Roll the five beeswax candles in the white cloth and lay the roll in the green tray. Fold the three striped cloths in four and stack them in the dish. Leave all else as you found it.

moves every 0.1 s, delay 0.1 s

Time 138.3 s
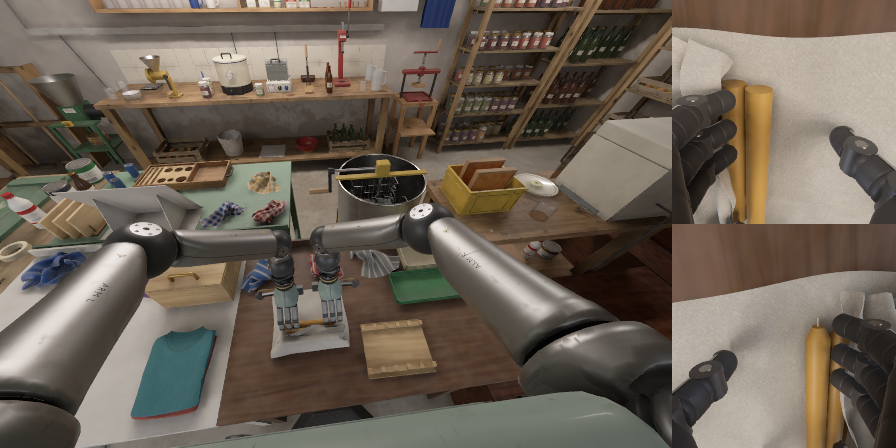C547 R496693333503597475512475404070t500456645i523543647m500543647r477543647e547579323 L462694329503597476488524596069t500544645i523457647m500457647r477457647e418577307

R501500502503500500500 L500500501503500501500
R501500503503500500500 L500500502503500501500
R500500502503500500500 L500500502502500500500
R500500502 L500500502502500500500
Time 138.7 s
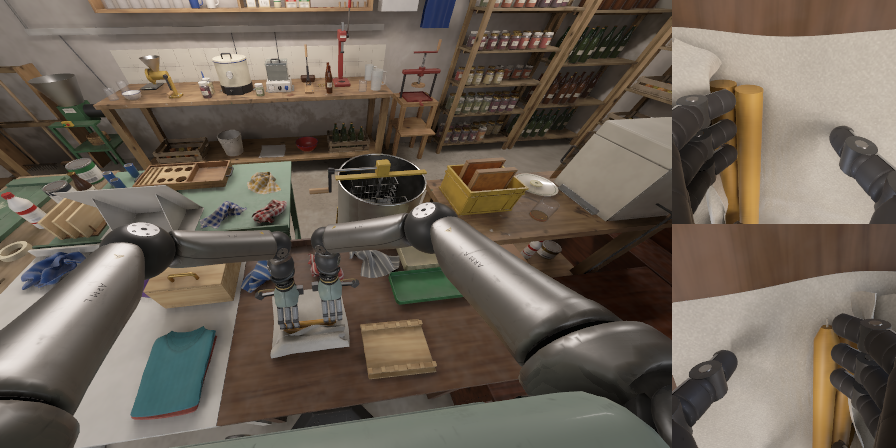C547 R496693334503598480512479403070t500456645i523543647m500543647r477543647e548579323 L462694330502598480488520597069t500544645i523457647m500457647r477457647e417577307

R500500502502500501500 L500501502503500500500
R501500502502500501500 L500501502
R501500502502500500500 L500500502502500501500
R500500502502500500500 L500500502
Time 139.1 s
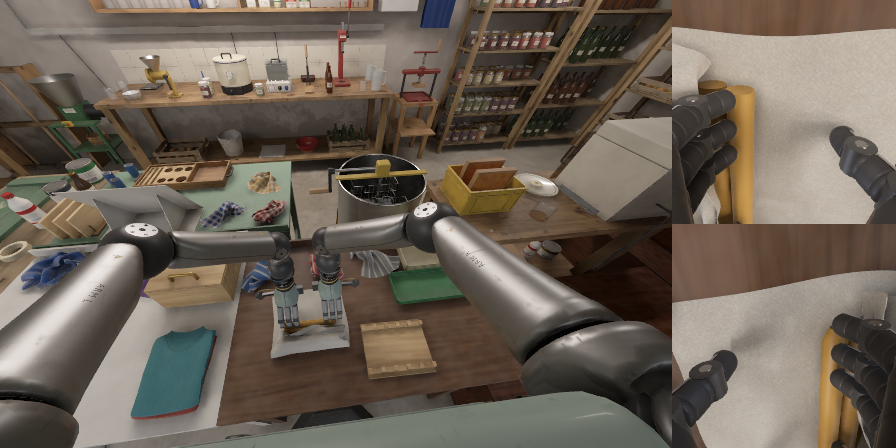C547 R496694336502598482512482402070t500456645i523543647m500543647r477543647e549579323 L462695331502599483488517598069t500544645i523457647m500457647r477457647e417577306

R500500501502500500500 L500500501502500500500
R500500501 L500501501
R500500500501500500500 Lr500501500
L500501500501500500500
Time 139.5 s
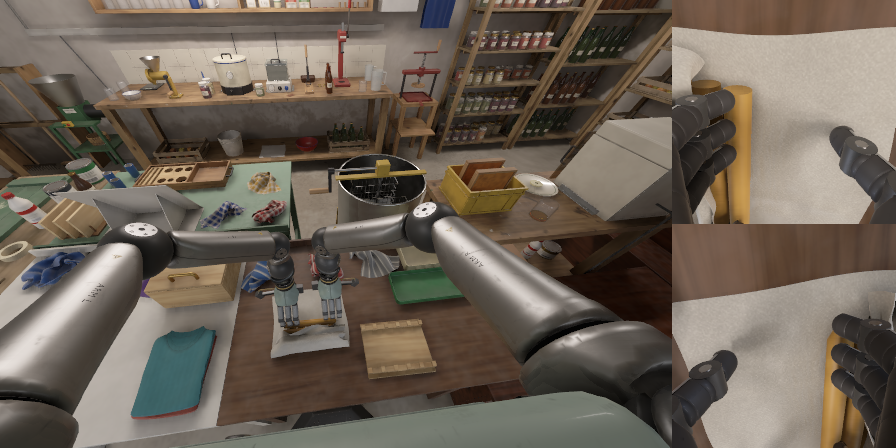C547 R496694337502599484512484402070t500456645i523543647m500543647r477544646e548579323 L461695333502599484488516598070t500544645i523457647m500456647r477456647e417577307

hold
Rr500499500 Lr500502500
hold
Rt500502500i500498500m500498500r500498500 Lt500499500i500500499m500501500r500501500
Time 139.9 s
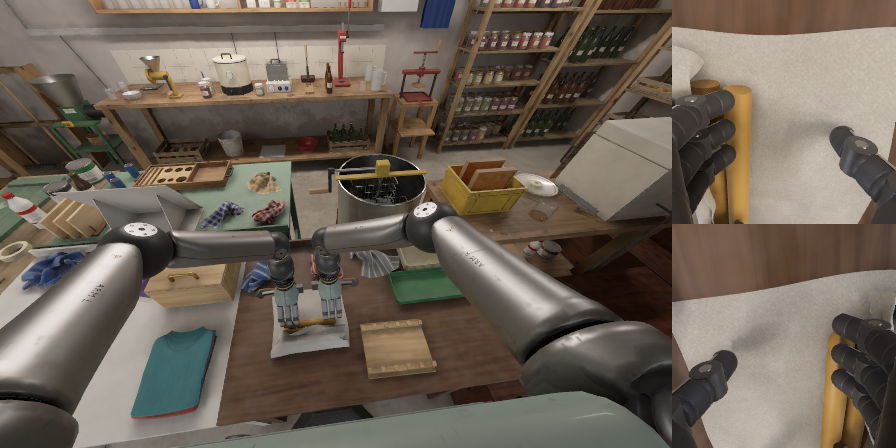C547 R495694337502599484512484402070t500456645i523543647m500543647r477544646e548579323 L461695333502599484488516598070t500544645i523457647m500456647r477456646e416577307

R501499499t500505500i500495500m500495500r500495500 L500500499t500495500i500500499m500500499
R501498499t500509500i500491500m500491500r500491500 L500498499t500492500i500500501m500501500r500501500
R501496500t500511500i500489500m500489500r500489500 L500495499t500489499i500500501m500500501r500501500
R501494499t500512500i500488500m500488500r500488500 L501492498t500488499m500500501r500500501
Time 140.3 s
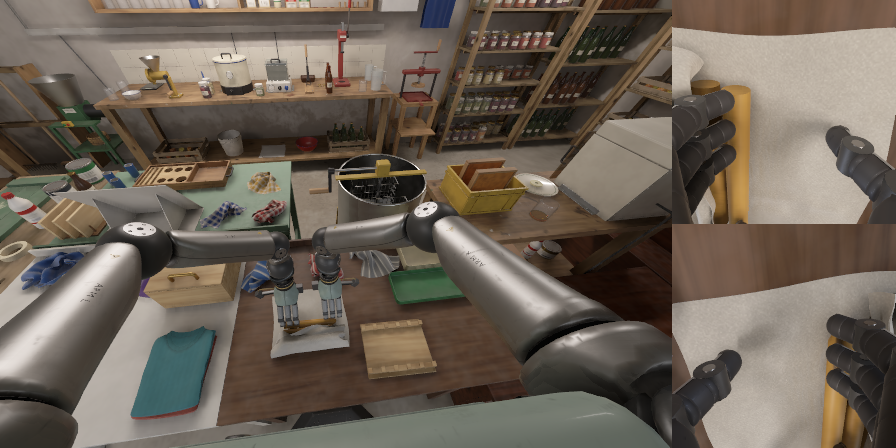C547 R496693336502599484512484402056t500462645i523536647m500536647r477537646e549578323 L461694332502599485488515598064t500538645i523456647m500456646r477456646e416576306

R501493498t500512500i500488500m500488500r500488500 L501490497t500488500r500499500
R501492499t500502500i500499500m500499500r500499500 L501489497t500499500i500501500m500502500r500502500
R501492499t500506499i500497499m500497499r500497500 L500489497t500494498i500506499m500506499r500507499
R501492499t500502500i500498500m500498500r500498500 L501490496t500499500i500503500m500502500r500502500
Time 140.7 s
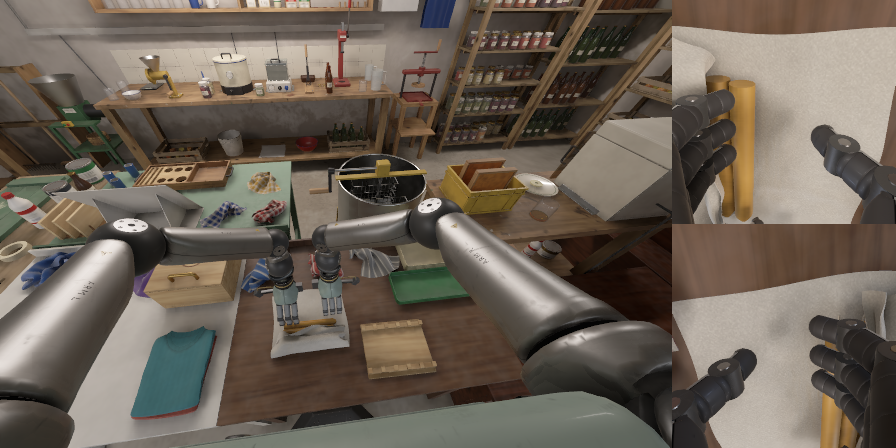C547 R496690336502599484512484402041t500470645i523528647m500528647r477529647e550576324 L461690331502599485488515598055t500530645i523458647m500458647r477458647e414574306

R501493499t500505500i500495500m500495500r500495500 L501491494t500495500i500505500m500504500r500504500
R501493498t500504500r500495500 L502492492i500506500m500506500r500506500
R502492497501500501500t500503499i500499500m500499500r500499500 L502493491499500500500i500510500m500510500r500510500
R502492497502500501500t500508498i500497499m500497499r500497499 L502494490i500512500m500512500r500511500
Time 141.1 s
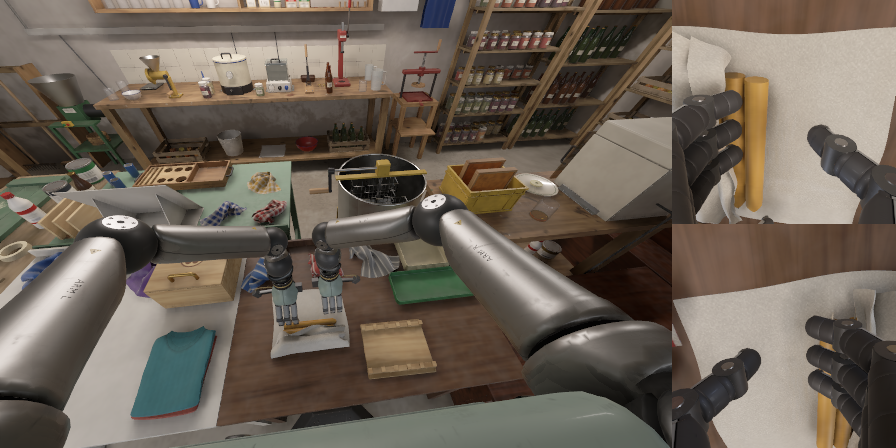C547 R496687336502599485512485402032t500474645i523524647m500524647r477524646e553574325 L462686329502599485488516598044t500526645i523465647m500464647r477464646e412572306

R503494496t500501500i500499500m500499500r500500501 L502495490499500500500t500499500i500512500m500512500r500512500
R503494495502500500500t500503500i500498500m500498500r500498500 L502495490t500495499i500501499m500502499r500501499
R503494494503500500500t500498501i500500501m500500501r500499500 L502495490499501500500t500488497i500504499m500504499r500504499
R503495493r500499500 L502495490t500500501i500502500m500502500r500502500
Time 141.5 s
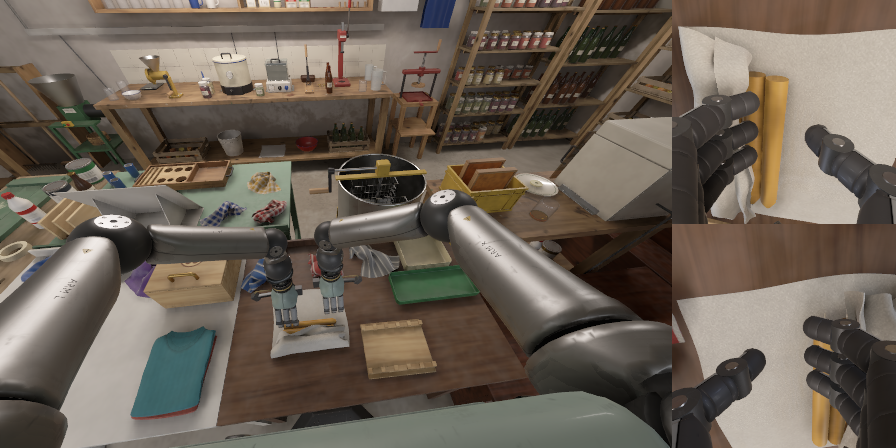C547 R497685335501599489512488401028t500477644i523522647m500522647r477523647e556573325 L463685325502599483488517598032t500522644i523472646m500472646r477472646e410571305

R503496493502500500500i500501500m500501500 L502494490499500500500t500503501i500504501m500504501r500504501
R503495494503500501500 L502494490m500504501r500504501
R503495494503500501500 L502495490499500500500i500502500
R504496494503500500500 L502495490
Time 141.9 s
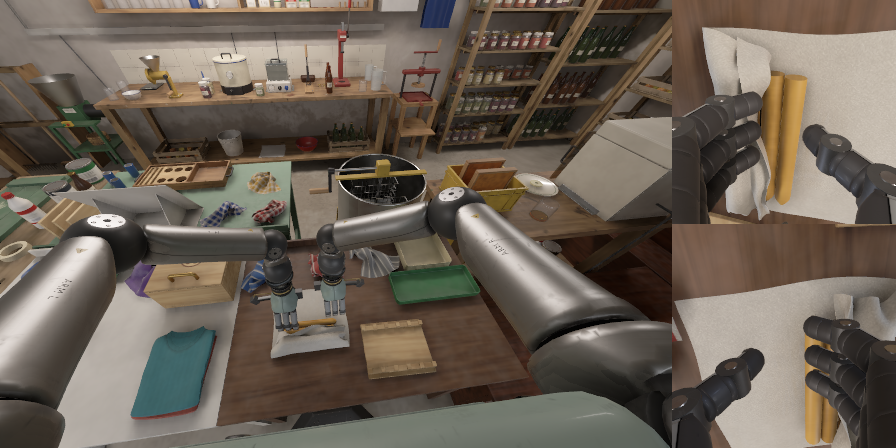C547 R499683332501600492512492401030t500476645i523523647m500523647r477523647e559571326 L464682321502598482488518598030t500524645i523476647m500477647r477476647e409571305

R504496493503500500500 L503495490499500500500
R503496493503500500500 L502495490
R503496493503500501500 L502496489499500500500e500495501
R503495493 L502497490e501498501
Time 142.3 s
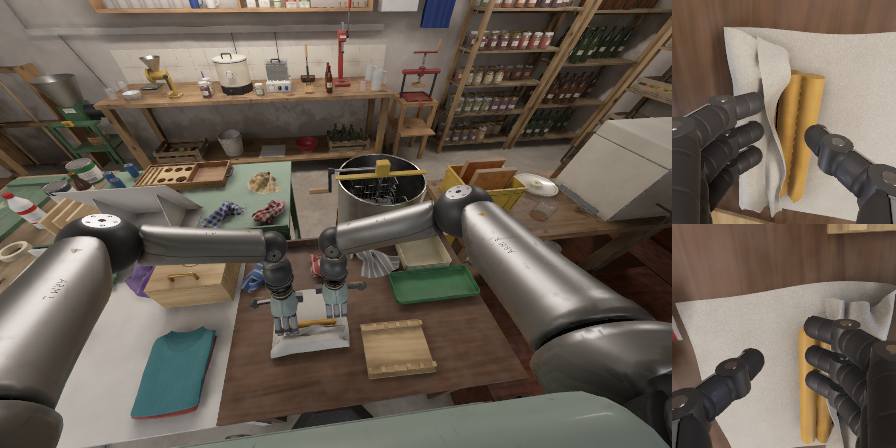C547 R500682330500600497512497401030t500476645i523523647m500523647r477523647e562571326 L464681317502598481488519597030t500525645i523477647m500477647r477477647e408569305

R503496494502500500500 L502498491e499502499
R503496495502500500500 L501499492e497502498
R502497496502500500500 L501500493e500501500
R502498497 L501501495e501502500
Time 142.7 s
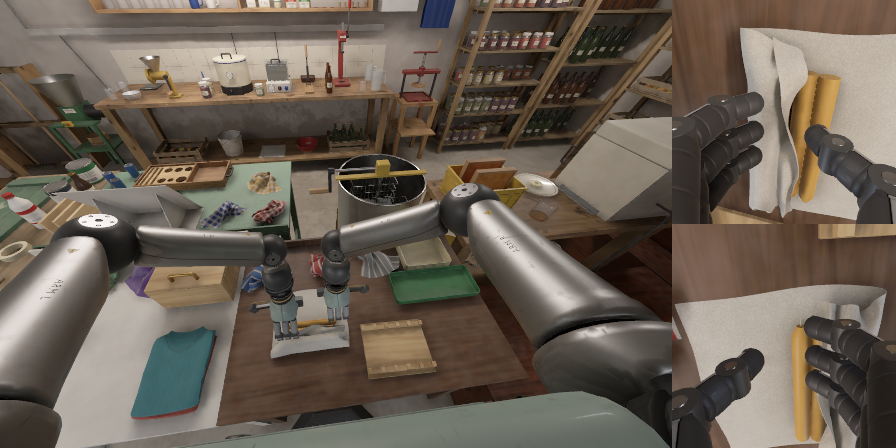C547 R501680328500600500512500401030t500476645i523523647m500523647r477523647e564570326 L465681313502598480488520597030t500525645i523477647m500477647r477477647e407570304

Le501501500
L500500499
hold
R500499499
hold
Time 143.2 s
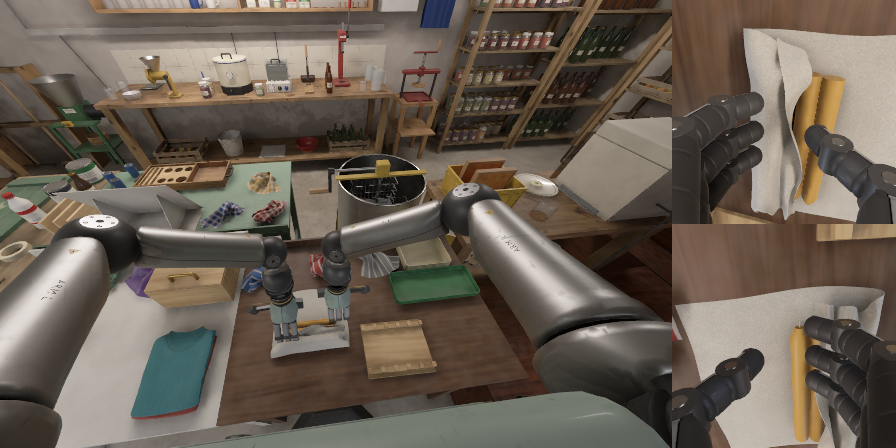C547 R501680328500600500512500401030t500476645i523523647m500523647r477523647e564570326 L465681313502598480488520597030t500525645i523477647m500477647r477477647e407570304

hold
R501499499 L502500499t500496500i500503500m500505500r500504500
R502499499 L503501500t500495500i500505500m500506500r500505500
R504498499 L505502501t500495500m500506500r500505500
R506498498 L506503502500500499500t500495500i500505500r500505500
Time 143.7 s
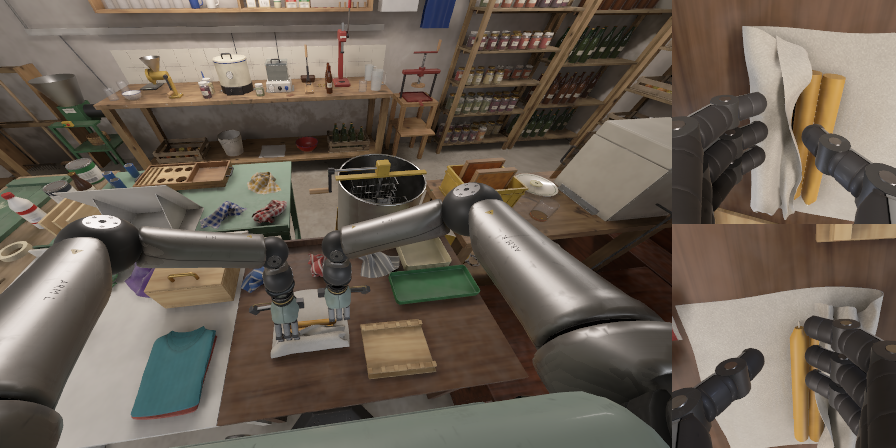C547 R502680328500600500512500401030t500476645i523523647m500523647r477523647e565569326 L466682314502598480488520597021t500521645i523480647m500482647r477481647e408571305

R507498498 L508504502t500497499i500501499m500503499r500502499
R507498497 L508505502t500492498i500504499m500505498r500504499
R507497497 L508505502t500499500i500500501m500501500r500501500
R507498498500501500500 L508505503t500497499i500502500m500502500r500502500
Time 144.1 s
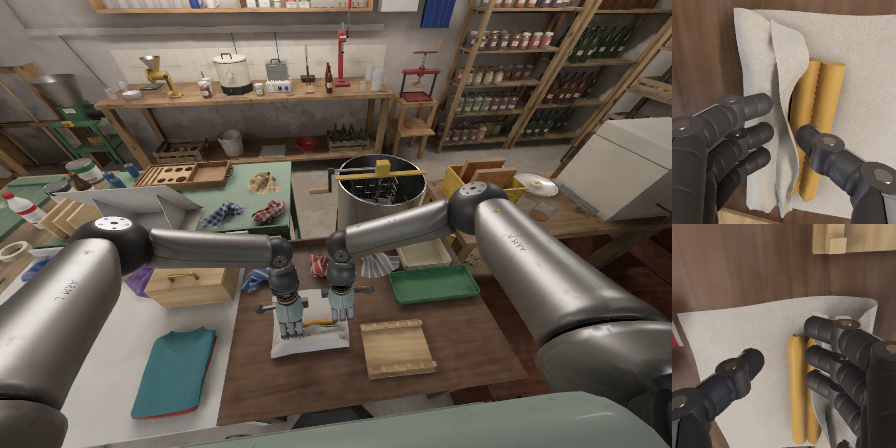C547 R505679327500600500512500401030t500476645i523523647m500523647r477523647e568569326 L469684315503598480488520597012t500516644i523483646m500486646r477484646e411573306

R506498498 L508504502t500502501i500501501m500498501r500500501
R505498497 L507503501i500501500
R504498498 L505502501
R503499498 L503501501m500499500
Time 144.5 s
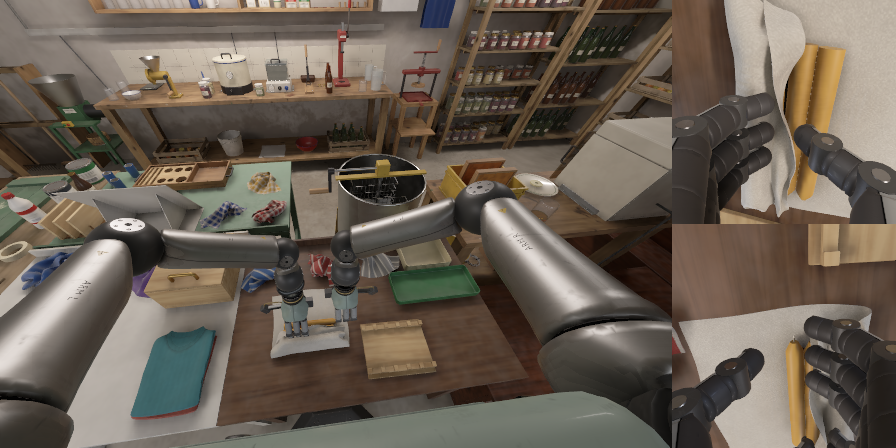C547 R507679327500600500512500401030t500476645i523523647m500523647r477523647e570568326 L472686316503598480488520597015t500517645i523484647m500485647r477484647e414574306

hold
R500499499 L500500499
R500499499
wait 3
L500500499
L500501499
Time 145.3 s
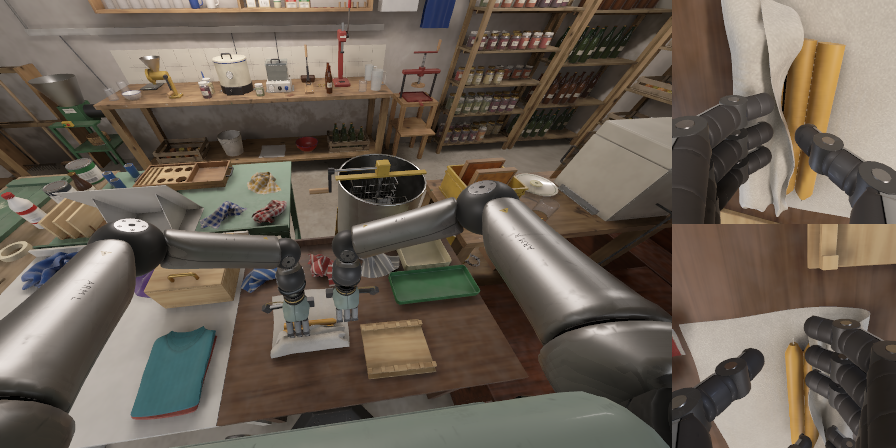C547 R507679327500600500512500401030t500476645i523523647m500523647r477523647e570568326 L472686316503598480488520597015t500517645i523484647m500484647r477484647e415575307

L500502499
L500502499
L500503499
L500503499501500500500
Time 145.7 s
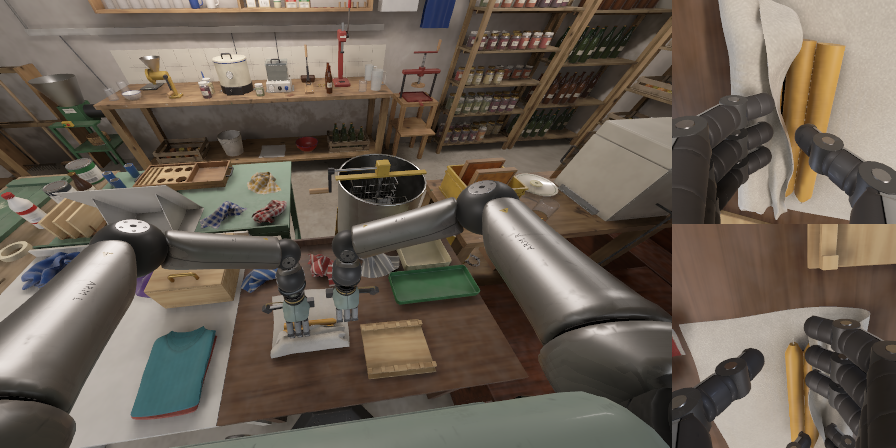C547 R507679327500600500512500401030t500476645i523523647m500523647r477523647e570568326 L472687316503598480488520597015t500517645i523484647m500484647r477484647e415575306

L500503499
L500503499
L500503499
L500503499
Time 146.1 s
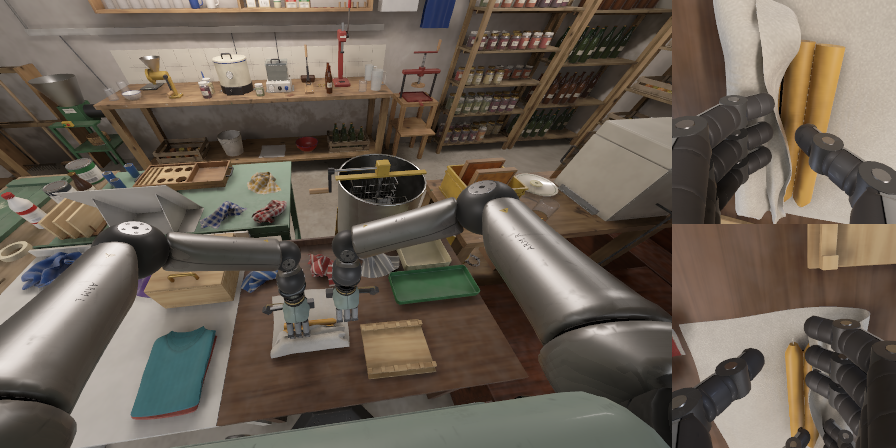C547 R507679327500600500512500401030t500476645i523523647m500523647r477523647e570568326 L472689317503598481488519597015t500517645i523484647m500484647r477484647e415576306

L500504500
L500503500
L500502499
L500502499
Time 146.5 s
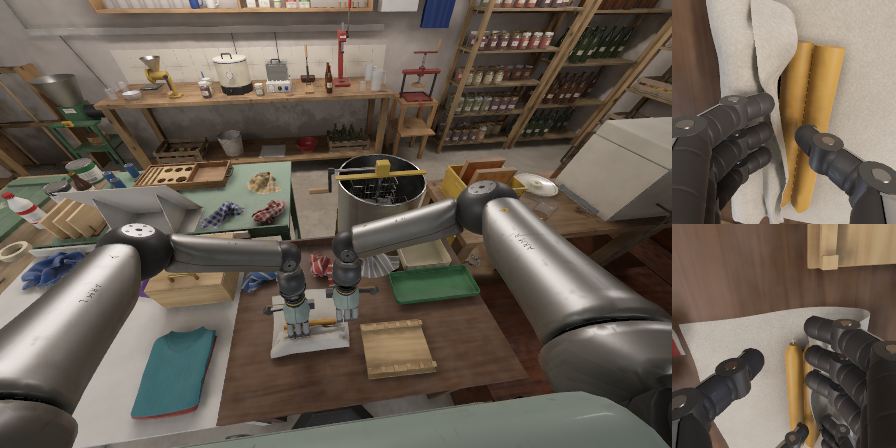C547 R507679327500600500512500401030t500476645i523523647m500523647r477523647e570568326 L472691317503598481488519597015t500517645i523484647m500484647r477484647e416577306

hold
L500500499
hold
hold
L501501498t500497500i500504500m500504500r500505500
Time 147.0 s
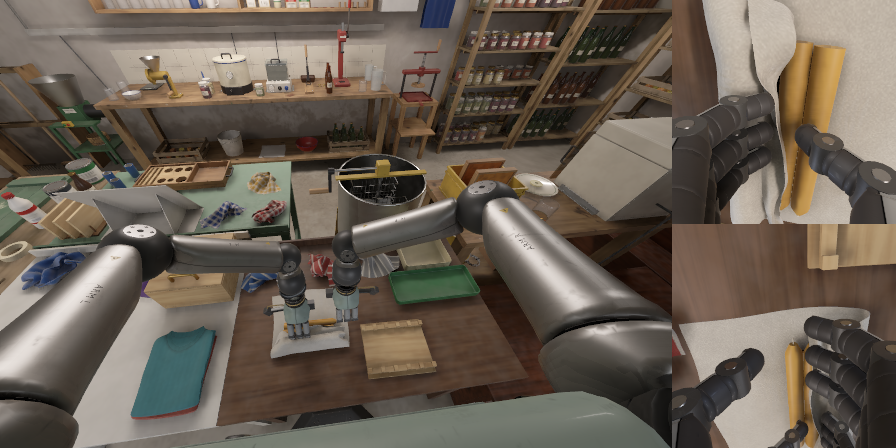C547 R507679327500600500512500401030t500476645i523523647m500523647r477523647e570568326 L472692317503598481488519597015t500517645i523484647m500484647r477484647e416578306

L501502497t500495500i500505500m500505500r500506500
L500501497500500501500i500505500m500505500r500506500
Lt500495500i500505500m500505500r500506499
L500499499t500495500i500505500m500505500r500506499
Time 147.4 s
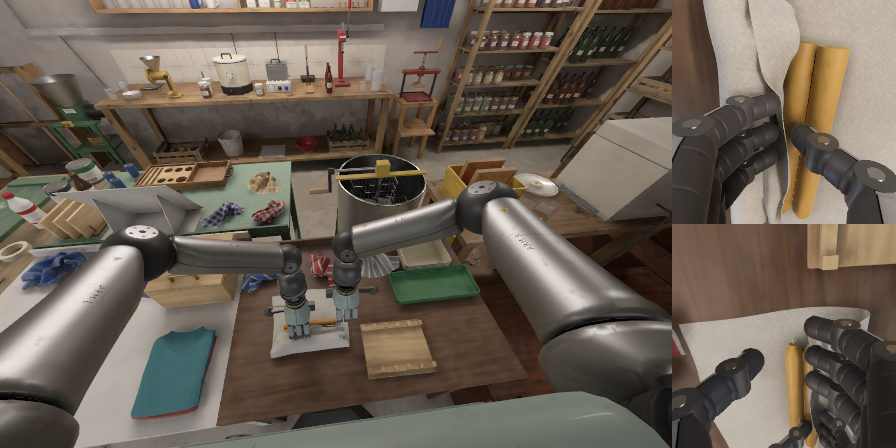C547 R507679327500600500512500401030t500476645i523523647m500523647r477523647e570568326 L472692316502598481488519597006t500513645i523489647m500489647r477490647e417578306

Lt500495500i500505500m500505500r500506500
Lt500495500i500506500m500506500r500505500
Lt500495500i500506500m500506500r500505500
Lt500495500i500506500m500507500r500505500
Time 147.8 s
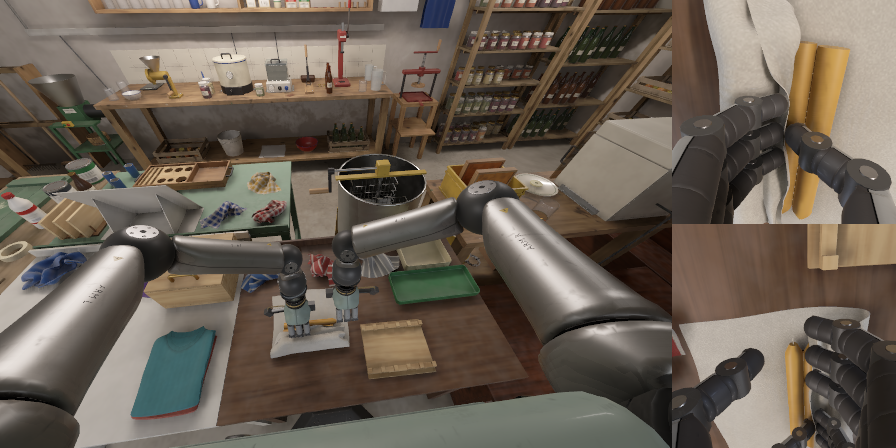C547 R507679327500600500512500401030t500476645i523523647m500523647r477523647e570568326 L472692316502598481488519597000t500510646i523495647m500493648r477496647e417578306

Lt500493500i500505500m500507499
Lt500493497i500503499m500506497r500502499
Lt500488495i500505498m500510496r500505498
Lt500484492i500507497m500513494r500506497
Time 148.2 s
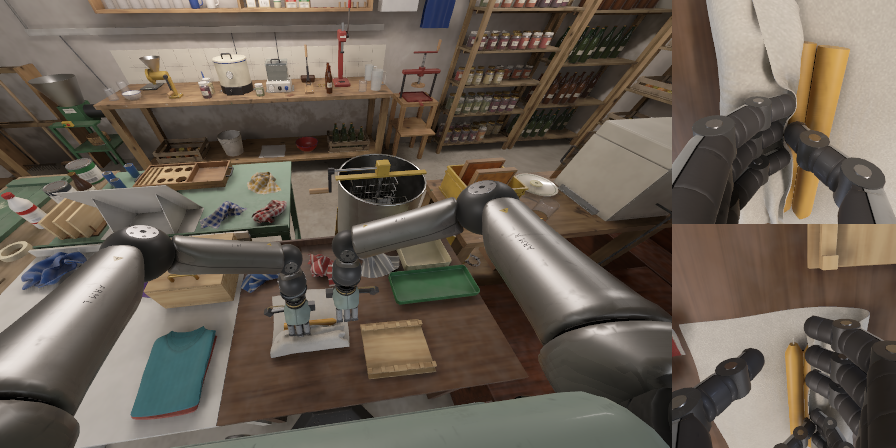C547 R507679327500600500512500401030t500476645i523523647m500523647r477523647e570568326 L472692316502598481488519597000t500509647i523500646m500492649r477500646e417578306

hold
hold
hold
Lm500514495
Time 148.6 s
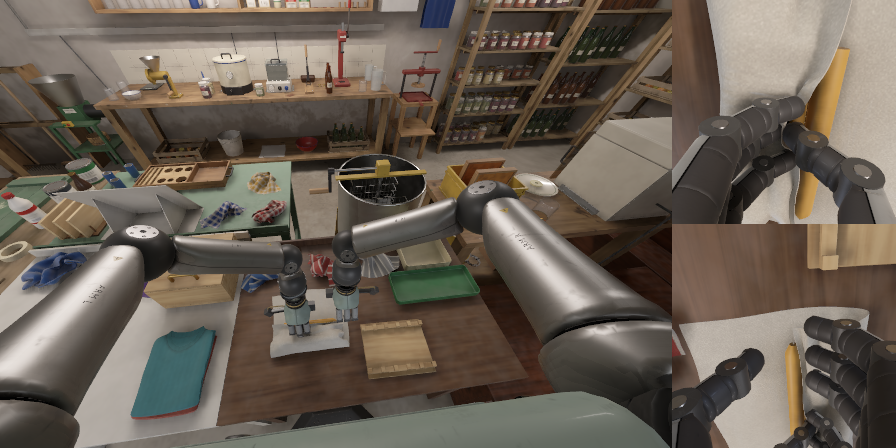C547 R507679327500600500512500401030t500476645i523523647m500523647r477523647e570568326 L472692316502598481488519597000t500508646i523505644m500491649r477505644e417578306

hold
hold
hold
L500498499501500500500
L500497498
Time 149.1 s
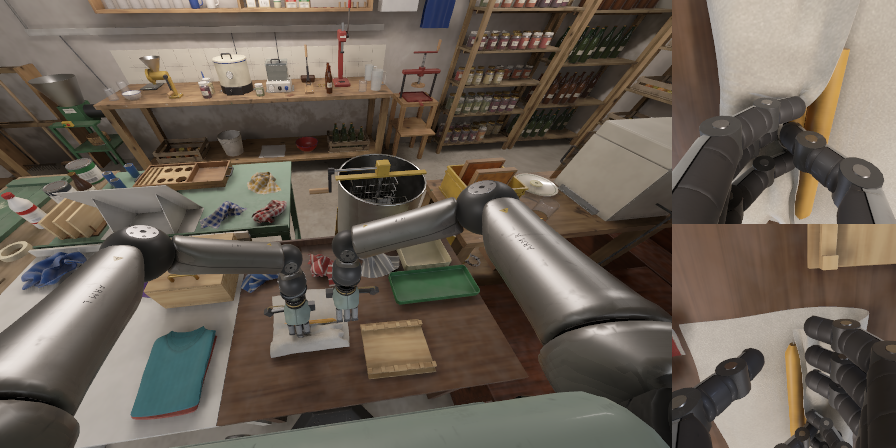C547 R507679327500600500512500401030t500476645i523523647m500523647r477523647e570568326 L472692316502598482488519598000t500506645i523505644m500490650r477505644e416578306

L500495498501500500500
L500494497501500500500
L500493497502500500500
L499492497
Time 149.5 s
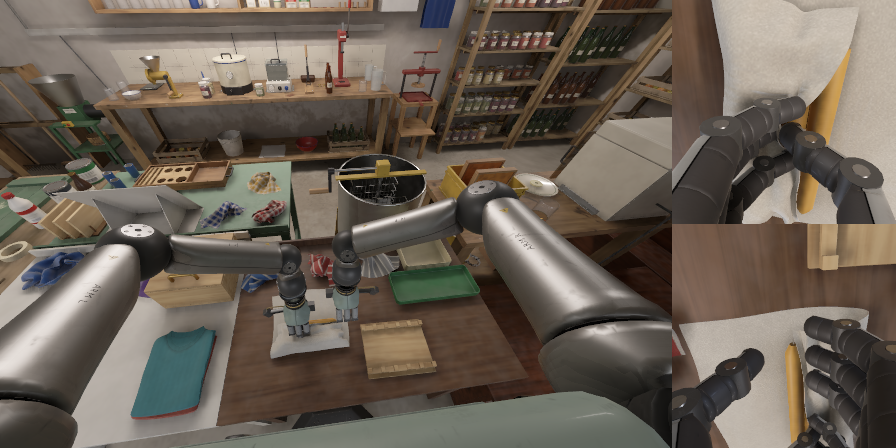C547 R507679327500600500512500401030t500476645i523523647m500523647r477523647e570568326 L472690315502599483488517598000t500506645i523505644m500490650r477505644e415577306

L499491497502500500500
L500491497
L500492496502500500500
L500492496502500500500
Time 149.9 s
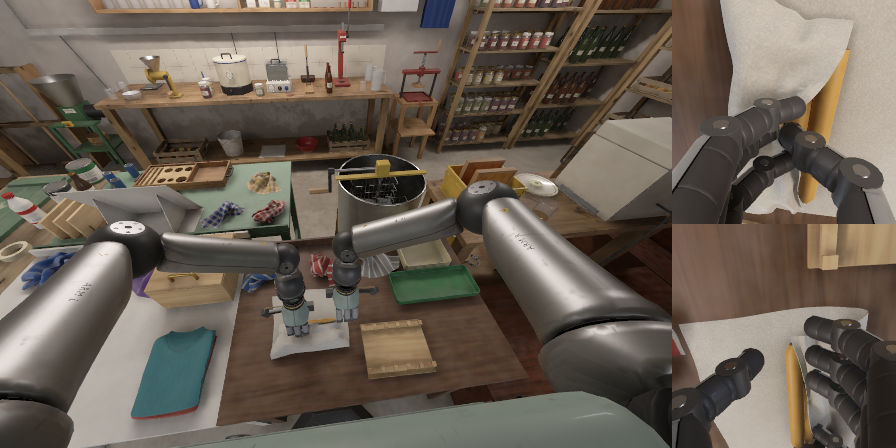C547 R507679327500600500512500401030t500476645i523523647m500523647r477523647e570568326 L472686314502599486488514598000t500506645i523505644m500490650r477505644e413575306

L500492495503500500500
L500493495503499500500
L500493494503500500500e498494501
L500493493504500500500
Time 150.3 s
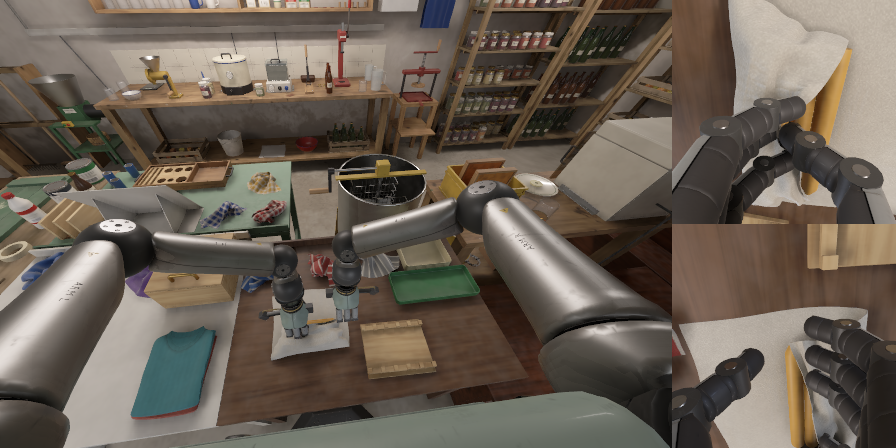C547 R507679327500600500512500401030t500476645i523523647m500523647r477523647e570568326 L472683313502600490488510599000t500506645i523505644m500490650r477505644e411573306

L500493493504500501500
L499494493503500501500
L500494494503500500500
L500494494503500500500
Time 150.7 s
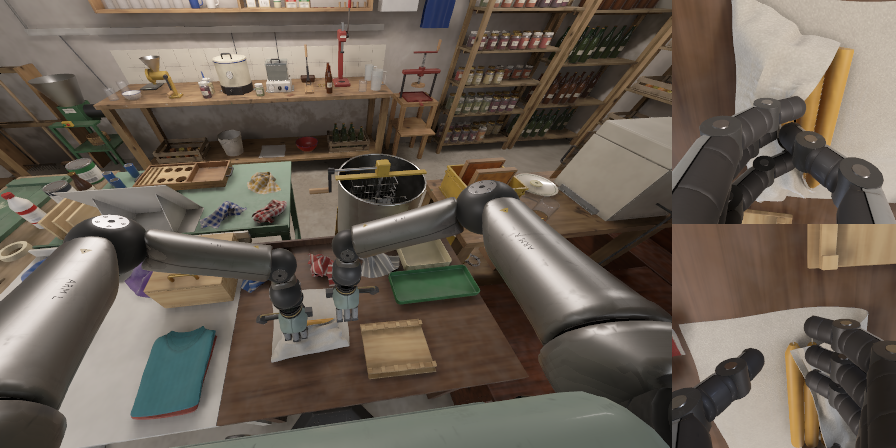C547 R507678327500600500512500401030t500476645i523523647m500523647r477523647e570568326 L472681310501600495488505599000t500506645i523505644m500490650r477505644e409571305

L500494494503500501500
L500495494503500501500
L500496495
L500497497501500500500
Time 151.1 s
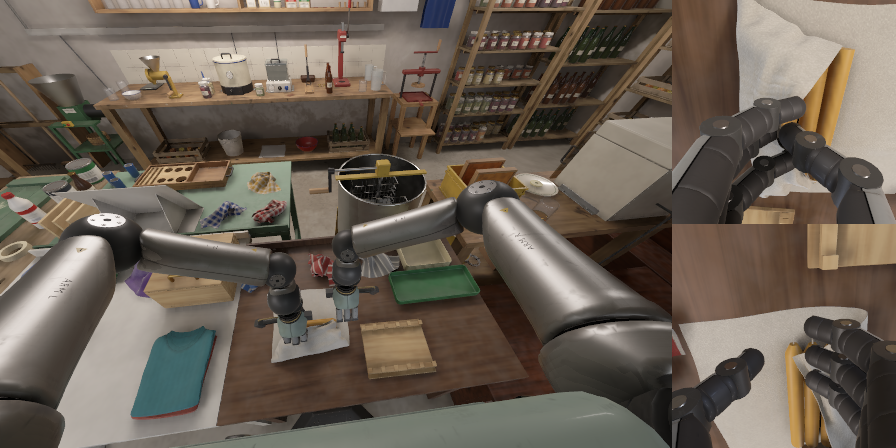C547 R507678327500600500512500401030t500476645i523523647m500523647r477523647e570568326 L472679308500600499488501599000t500505645i523505644m500490650r477505644e409570305

L500498498501500500500
hold
hold
hold
R499499499 L500499497501500500500
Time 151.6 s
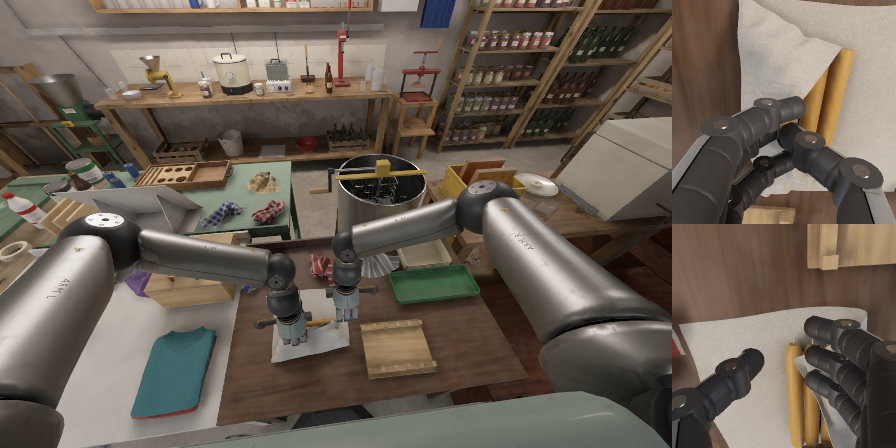C547 R507679327500600500512500401030t500476645i523523647m500523647r477523647e570568326 L472678308500600500488500599000t500505645i523505644m500490650r477505644e408570305

R498499499 L500498495
R496499498499500500500 L500497493502500500500
R495500498 L501496492503500500500
R494500498499500500500 L501496490504500501500
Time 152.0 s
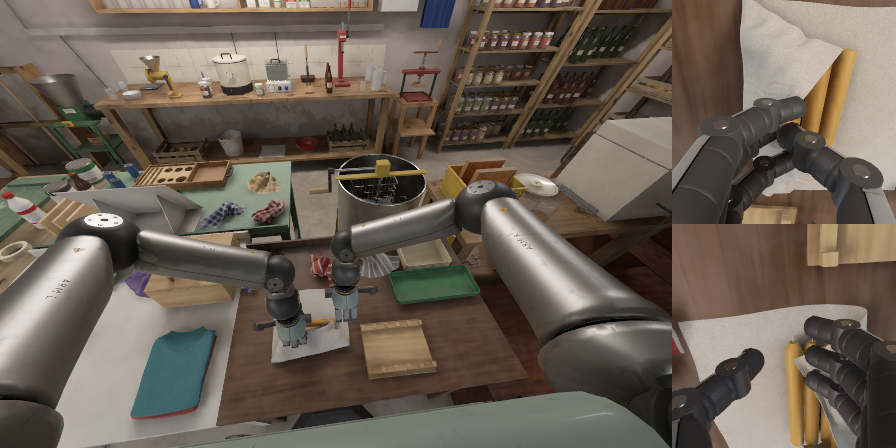C547 R506678327500600499512499401030t500476645i523523647m500523647r477523647e569568326 L472678306500600503488497599000t500505645i523505644m500490650r477505644e408570305

R494499498498500500500 L500496489504500501500
R493499498e490499501 L501496488504500500500
R493499498499499500500e490499501 L501496488504500500500
R492499498499499500500e489499501 L500497489504500500500
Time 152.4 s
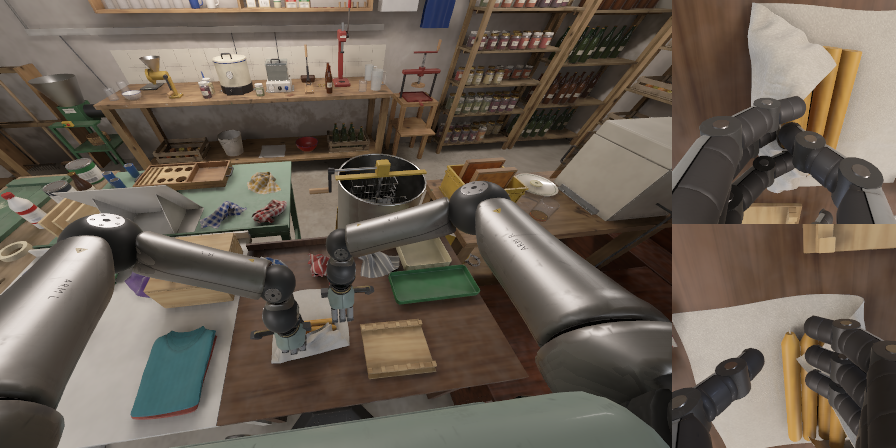C547 R503679326500600497512497401030t500476645i523523647m500523647r477523647e565568326 L472676302499600509488491599000t500505645i523505644m500490650r477505644e409571305

R492500498498500500500e490503500 L500497489504500499500
R491501498e489503500 L500499490503500498500
R490501497499500500500e488502500 L500500492503500498500
R490501497e490505499 L500500493503500497500
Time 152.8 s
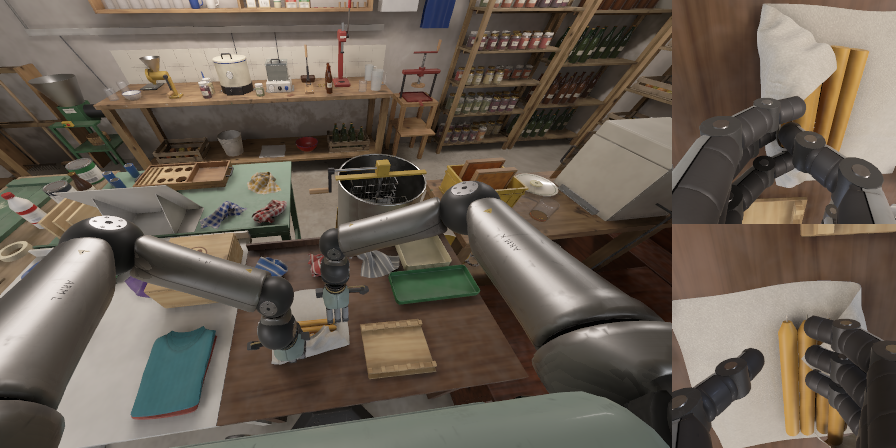C547 R499679326500600495512495401030t500476645i523523647m500523647r477523647e561569327 L472676298501599514488486598000t500505645i523505644m500490650r477505644e407572304

R490502497e489505499 L501500493503500497500
R490502497 L501501492502500497500
R490501497499500500500 L500501492502499496500
R491501498 L500501492503499496500
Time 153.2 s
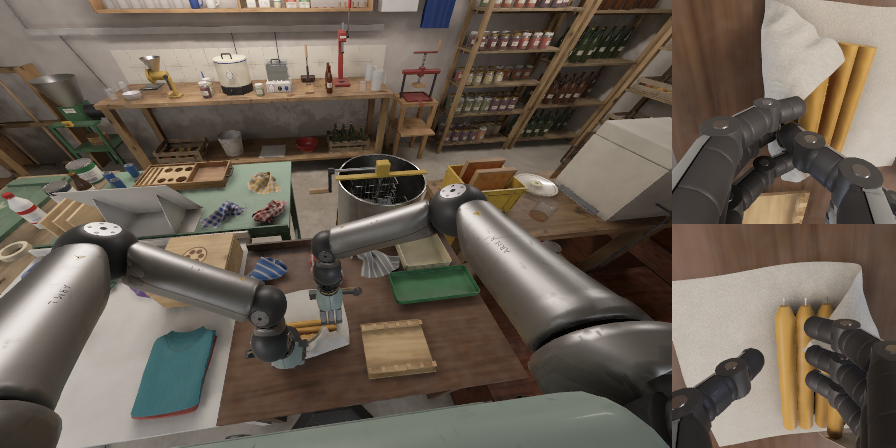C547 R494680325500600494512494401030t500476645i523523647m500523647r477523647e557571326 L472676295506598518487483598000t500505645i523505644m500490650r477505644e403574302

R490502497 L501501492503500497500
R490502497 L501501493503500497500
R490502497 L501501492503500496500
R490501498499500500500 L501501492502500496500
